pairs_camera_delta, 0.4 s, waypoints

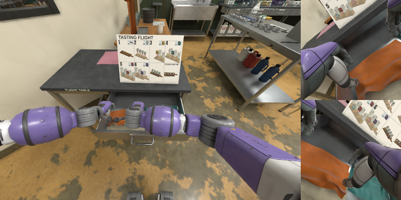R -80 85 617, 0 53 85, 2 -85 53, 44, tips 15 17 125, 21 76 125, 4 76 126, -13 77 122. L -239 82 620, 1 53 85, -1 85 -53, 44, tips 15 -17 125, 21 -76 125, 4 -76 126, -13 -77 122. Base. Head 0 50. Camera 1330, 0 -64 -77

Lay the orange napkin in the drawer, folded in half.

R: position x=-13 y=-12 z=+73 rotation rx=-21.9 ry=-0.1 rz=+0.1 grip=-1 thumb thumb_x=+0 thumb_y=+0 thumb_z=+0 index index_x=+0 index_y=+0 index_z=+0 middle middle_x=+0 middle_y=+0 middle_z=+0 ring ring_x=+0 ring_y=+0 ring_z=+0 | L: position x=-3 y=-30 z=-30 rotation rx=-2.4 ry=+0.0 rz=+0.0 grip=+1 thumb thumb_x=+0 thumb_y=+0 thumb_z=-1 index index_x=+0 index_y=+0 index_z=+0 middle middle_x=+0 middle_y=+0 middle_z=+0 ring ring_x=+0 ring_y=+0 ring_z=+0 | base forward=+0 left=+0 turn_left=+0.0
